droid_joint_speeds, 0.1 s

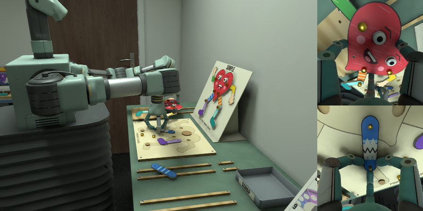R joints 92 0 -105 83 -113 90 38, 474 78 0, 0 0 -100, -95 -30 0, 31, tips 0 -24 132, 20 13 131, -20 11 131. L joints 72 31 -52 68 117 -139 -112, 611 290 58, 0 0 -100, 98 -21 0, 119, tips 0 71 147, 58 -29 148, -59 -30 148. Torso joints 293. Base. Camera 118 -885 477, 33 89 -32, 93 -35 0

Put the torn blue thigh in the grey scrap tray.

[0.12, 0.00, 0.05, 0.01, 0.08, 0.08, -0.05, 0.90, 0.000, -0.010, 0.011, 0.009, 0.005, 0.009, -0.005, 0.009, 0.017, 0.00, 0.00, 0.00, 0.00, 0.00, 0.00, 0.00, 0.27, 0.000, 0.000, 0.000, 0.000, 0.000, 0.000, 0.000, 0.000, 0.000, 0.000, 0.000, 0.000, 0.00]
